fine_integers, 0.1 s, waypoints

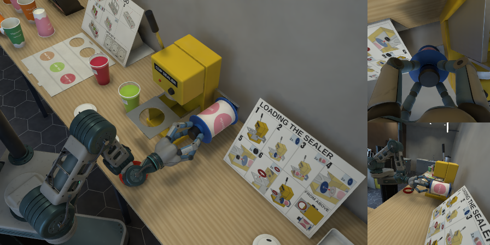R 567 291 169, 66 76 -1, -40 36 84, 62, tips 0 -40 157, 41 0 157, 0 40 157, -40 0 157. Base. Camera 624 -417 1150, -8 61 -79, 99 14 1
56716,29088,16907,1320,17710,14161,6189,0,-4050,15742,4060,0,15726,0,4040,15701,-3975,0,15720,0,0,0

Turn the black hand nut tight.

56742,29125,17010,-4183,15977,9231,6192,0,-4136,15739,4072,0,15718,0,4063,15695,-4089,0,15715,1,3,1
